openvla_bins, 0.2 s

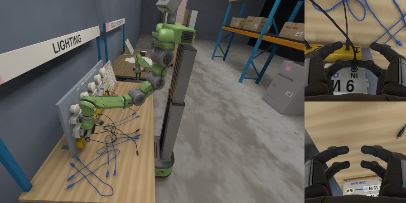R -181 -271 1726, -10 84 53, -17 51 -84, 22, tips 18 -19 131, 18 19 131, -18 19 131, -18 -20 131. L -411 217 917, -23 82 53, 2 54 -84, 58, tips 19 39 142, 18 -35 144, -18 -12 129, -18 10 129. Base. Camera 1636, 10 -84 -54

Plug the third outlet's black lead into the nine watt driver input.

128 128 128 128 128 128 45 128 128 128 128 128 128 128 128 128 128 128 128 127 127 127 128 128 128 116 128 128 128 128 128 128 128 128 128 128 128 128 128 128 128
